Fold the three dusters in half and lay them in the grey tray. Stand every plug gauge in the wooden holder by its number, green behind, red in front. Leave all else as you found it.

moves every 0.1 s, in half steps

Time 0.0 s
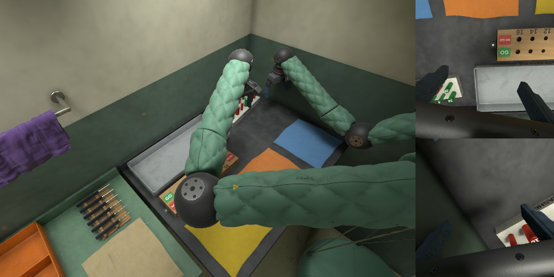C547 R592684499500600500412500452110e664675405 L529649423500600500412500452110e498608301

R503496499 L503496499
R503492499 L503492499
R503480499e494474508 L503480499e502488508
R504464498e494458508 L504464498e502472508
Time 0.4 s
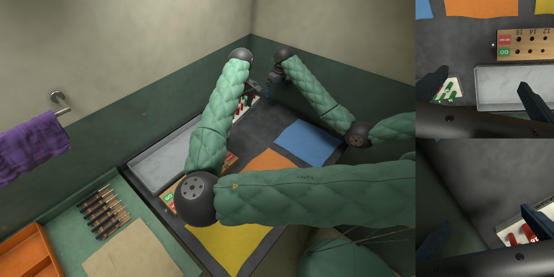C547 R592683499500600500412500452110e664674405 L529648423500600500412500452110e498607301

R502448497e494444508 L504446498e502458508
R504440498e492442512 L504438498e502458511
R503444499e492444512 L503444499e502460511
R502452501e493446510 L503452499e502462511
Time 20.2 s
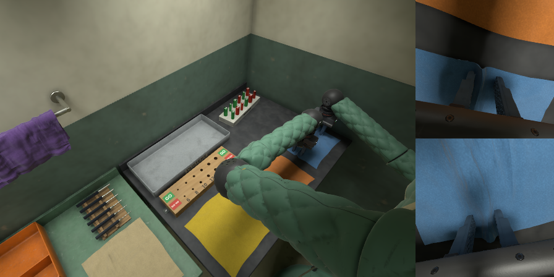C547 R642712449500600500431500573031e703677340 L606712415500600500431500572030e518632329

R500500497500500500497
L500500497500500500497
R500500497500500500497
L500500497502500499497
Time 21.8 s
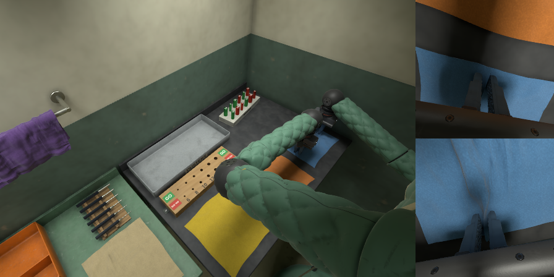C547 R642712449500600500431500573012e703677340 L606712415500600499431501572011e518632328

R499500498500500500497
L497500497503500500497
R500500497500500500497
L497500497500500500500
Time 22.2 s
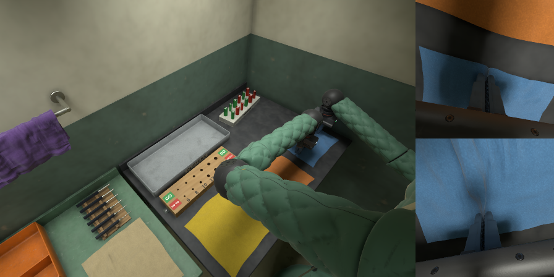C547 R642712449500600500431500573003e703677340 L606712415500600500431500572003e517633328

R500500497
hold
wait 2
L499496498501500502540
L497490500501500502540
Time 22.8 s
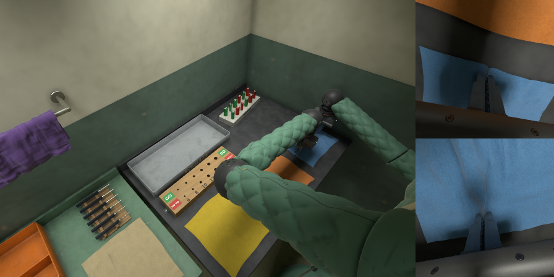C547 R642712449500600500431500573003e703677340 L606712415500600500431500572010e518633328

L497488500500500500540
L496490501500500500524
L496494501
L493494504
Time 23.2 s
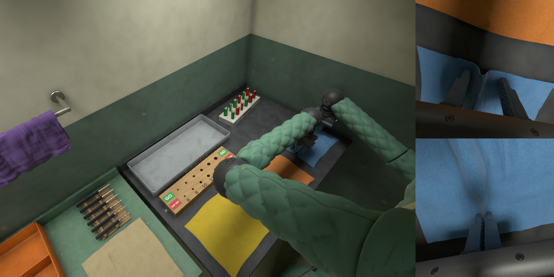C547 R642712449500600500431500573003e703677340 L606711416500600500431500572045e517632329

L492494507
L491496508
hold
hold
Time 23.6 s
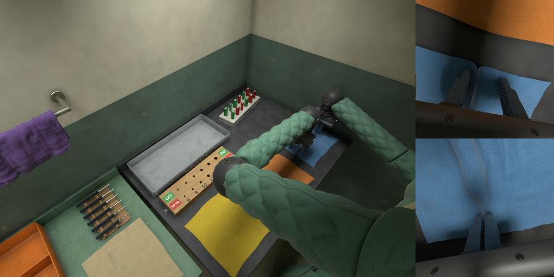C547 R642712449500600500431500573003e703677340 L604710417500600500431500572045e517631329

hold
L499502498e505496506
L499506498
L500508497
L502508496
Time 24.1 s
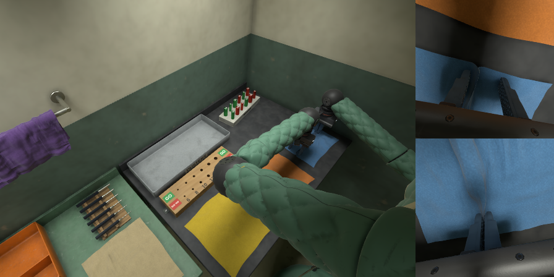C547 R642712449500600500431500573003e703677340 L604712417500600500431500572045e517631329

L500504497
L500504497
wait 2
L500504497500500500497
hold
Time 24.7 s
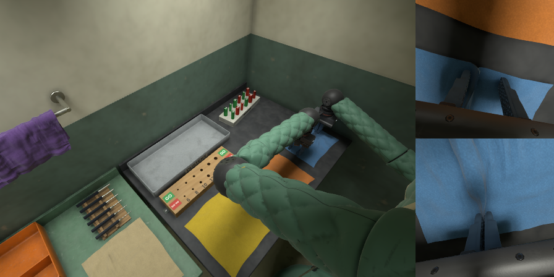C547 R642712449500600500431500573003e703677340 L604712417500600500431500572043e517631329

L500504497500500500497
hold
L500504497502500499497
hold
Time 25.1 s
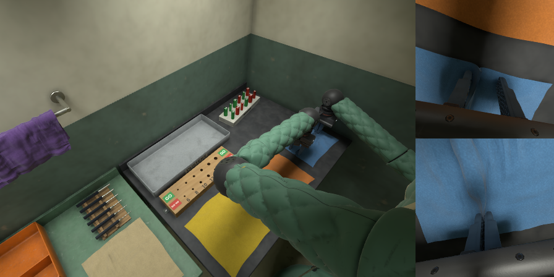C547 R642712449500600500431500573003e703677340 L604712417500600500431500572039e517631329

L502504496500500500497
hold
L500504497500500500497
L500504497502500499493
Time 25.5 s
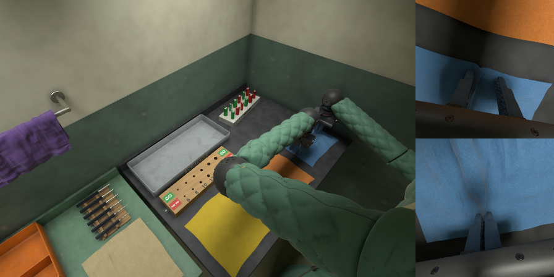C547 R642712449500600500431500573003e703677340 L604712417500600500431500572035e517631329

hold
L500504497500500500493
hold
L500504497500500500493
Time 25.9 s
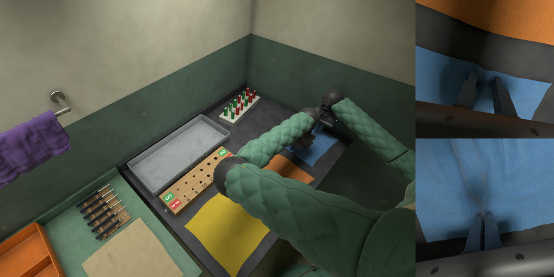C547 R642712449500600500431500573003e703677340 L604712417500600500431500572025e518631329

hold
L499504496500500500493
L499502496500500500491
L499500496500500500494
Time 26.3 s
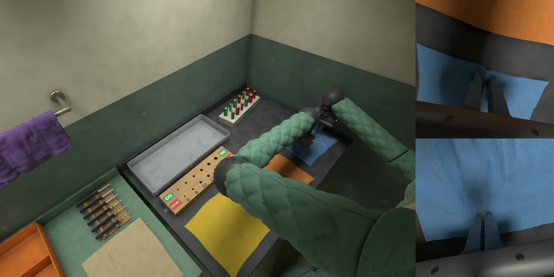C547 R642712449500600500431500573003e703677340 L604712418500600500431500572010e518631329

L500498497502500499495
hold
hold
hold
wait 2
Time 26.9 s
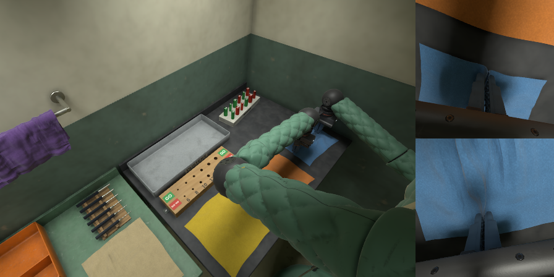C547 R642712449500600500431500573003e703677340 L604712418500600500431500572004e517631329

R500480497 L500480494
R499462498 L500460494
R498448501 L500448497
R497448500 L500450497
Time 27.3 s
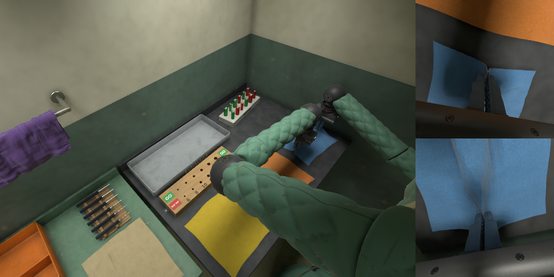C547 R641707449500600500431500573003e703677341 L604706417500600500431500572004e515630329

R496446498503500503500 L499450496501500502500
R493448498504500505500 L496450495504500505500e490474513
R490448498505500506500 L492448494505500506500
R487448498507500505500 L489448494505500506500
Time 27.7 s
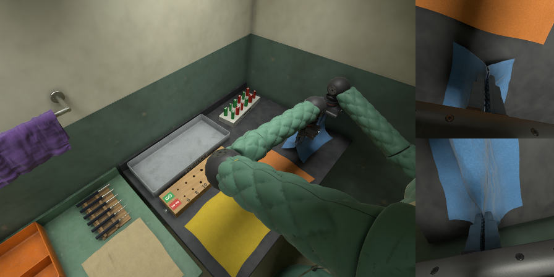C547 R640695449497600503431496573003e702677343 L603695417497600503431496572004e512625331

R483450496507500505500e495500515 L487452490505500506500
R480454496505500506500 L485454492505500506500
R478458496505498506500 L482458492504500505500
R475462495504500505500 L478462493504500505500
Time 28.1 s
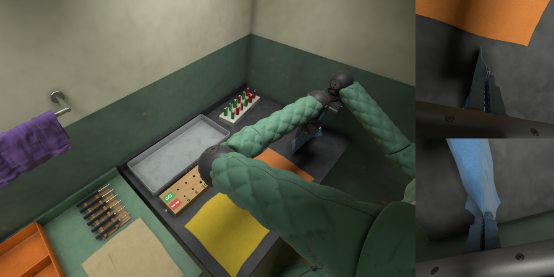C547 R636686449493600507431490572003e701677344 L600686415494600506431491572004e507621331

R469464495505500503500 L469464492505500503500
R461464494505500503500 L464464492505500503500
R455468494504500505500 L458468491504500505500
R455470494504500505500 L458472491504500505500
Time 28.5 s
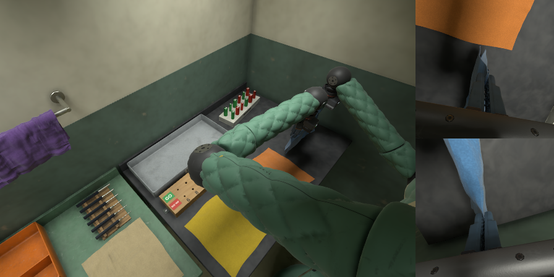C547 R629681448491599510432487572003e696678346 L593680414491599509431487572004e501617329

R472482495 L472482495503500503500
hold
hold
hold
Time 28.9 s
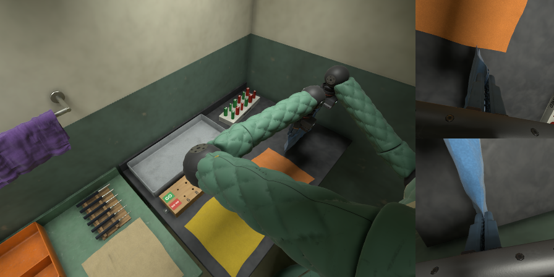C547 R625679448489599511432485572003e694678347 L590678414490599510432486572004e498616328

hold
hold
R498496494 L496498495
R498494494
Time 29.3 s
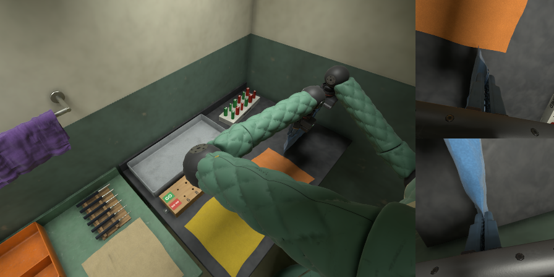C547 R625679448489599511432485572003e694678347 L589679414490599510432486572004e498616328

hold
R500496497 L500496497501500502500
R500498497
hold
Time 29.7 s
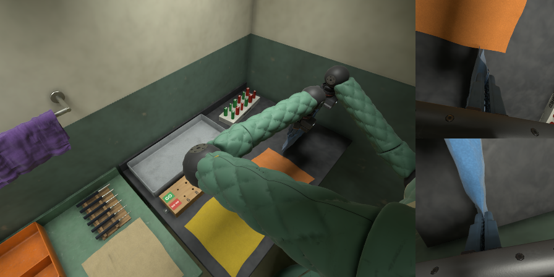C547 R625679448489599511432485572003e694678347 L589678414490599511432485571004e498615328

hold
hold
hold
hold
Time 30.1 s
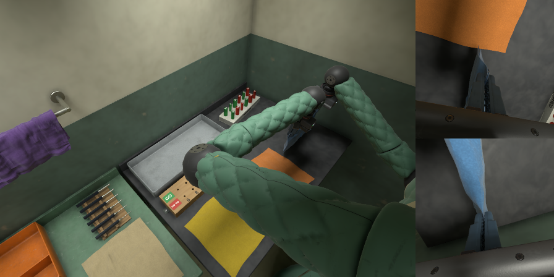C547 R625679448489599511432485572003e694679347 L589679414490599511432485571004e498615328

hold
hold
hold
hold
hold
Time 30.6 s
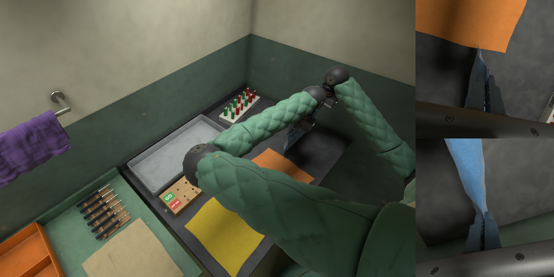C547 R625679448489599511432485572003e694679347 L589679414490599511432485571004e498615328

R470492484501500502500 L469492482
R439488469 L439488469501500502500e448486468
R419486461504500502500 L419486461e438482458
R419486461 L421488463503500503500e441482456
